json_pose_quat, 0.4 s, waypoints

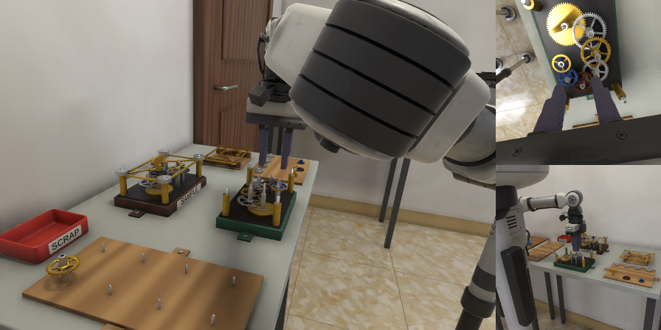R 578 -60 104, 1 0 -100, 100 0 1, 33. Base. Camera 470 513 294, 25 -91 -33, -96 -29 6
{"arm": {"position": [0.578, -0.060, 0.104], "rotation": [0.003, 0.707, 0.707, 0.004], "gripper": 0.033}, "base": [0.000, 0.000, 0.000]}

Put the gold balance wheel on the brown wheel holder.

{"arm": {"position": [0.561, -0.036, 0.092], "rotation": [0.000, 0.707, 0.707, 0.002]}}
